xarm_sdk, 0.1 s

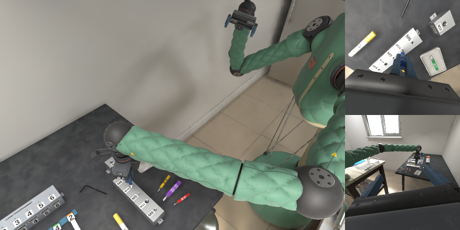R 513 -55 365, 23 97 -7, 95 -21 22, 110. L 876 583 89, 0 0 -100, 1 -100 0, 11. Camera 661 1010 798, 11 -73 -68, -99 -14 -1
right.set_servo_cartesian([512.8, -54.8, 365.1, 108.1, -76.5, 149.3])
right.set_gripper_position(850)
left.set_servo_cartesian([876.0, 582.9, 88.9, -179.9, 0.1, 0.3])
left.set_gripper_position(88)

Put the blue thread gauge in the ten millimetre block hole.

right.set_servo_cartesian([513.1, -54.7, 364.9, 107.7, -76.5, 149.6])
left.set_servo_cartesian([875.4, 582.7, 88.6, -179.9, 0.2, 0.3])
left.set_gripper_position(173)
